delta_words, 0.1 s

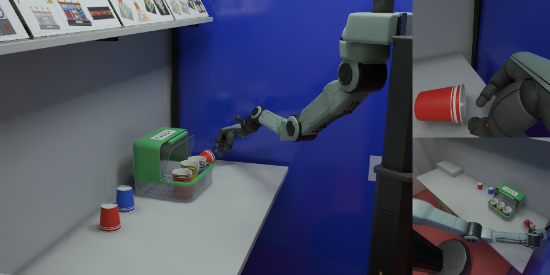R 62 680 2275, -47 87 -18, -45 -6 89, 9, tips 19 36 148, 21 77 150, 8 52 90, -13 49 79. Base. Camera 742, 0 26 97, 100 -1 0

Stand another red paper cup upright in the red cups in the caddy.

R left 4 down 3 near 3 tipaway 0 close 1t500501500i500498500m500500499r500500500 B500500500
